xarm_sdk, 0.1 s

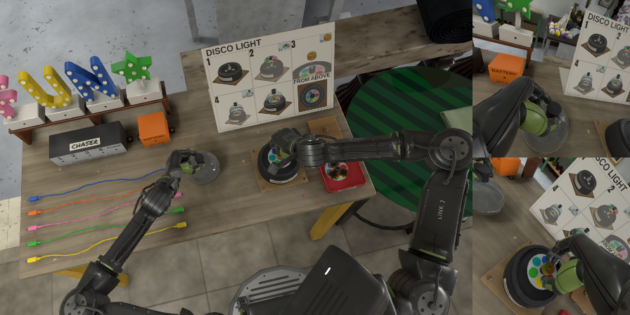R 503 -58 98, 1 -1 -100, 96 27 1, 28, tips 15 25 124, 23 69 125, 6 68 126, -9 40 65, -21 39 59. L 543 192 94, 22 -76 -61, -96 -28 0, 10, tips 15 -29 124, 15 -63 126, 6 -45 63, -10 -43 56, -22 -42 51. Base. Camera 81 135 1084, 41 -5 -91, -21 -98 -4
right.set_servo_cartesian([502.9, -57.6, 98.2, 179.6, 0.5, 105.6])
right.set_gripper_position(252)
right.move_thumb(15.1, 24.9, 124.4)
right.move_index(23.4, 68.6, 125.1)
right.move_middle(6.4, 68.1, 125.5)
right.move_ring(-9.5, 40.1, 65.3)
right.move_little(-21.2, 39.3, 59.5)
left.set_servo_cartesian([543.3, 191.8, 93.8, 179.8, -52.3, -73.5])
left.set_gripper_position(87)
left.move_thumb(15.3, -29.3, 123.9)
left.move_index(15.1, -63.4, 125.7)
left.move_middle(6.5, -44.9, 62.9)
left.move_ring(-10.1, -43.1, 55.8)
left.move_little(-22.0, -42.0, 51.0)
base.move(0.0, 0.0, 0.0)

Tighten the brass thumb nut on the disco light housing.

right.set_servo_cartesian([504.0, -58.8, 98.2, 179.5, 0.0, 124.6])
right.set_gripper_position(255)
right.move_thumb(14.6, 24.5, 124.4)
right.move_index(23.2, 69.0, 125.4)
right.move_middle(5.7, 68.3, 125.6)
right.move_ring(-9.5, 40.5, 65.6)
right.move_little(-21.0, 39.3, 60.0)
left.set_servo_cartesian([543.4, 191.9, 93.8, 179.8, -52.3, -73.4])
left.set_gripper_position(0)
left.move_thumb(16.1, -40.2, 121.0)
left.move_index(17.2, -52.8, 122.6)
left.move_middle(6.4, -44.9, 63.0)
left.move_ring(-10.2, -43.4, 55.5)
left.move_little(-21.6, -42.0, 51.2)
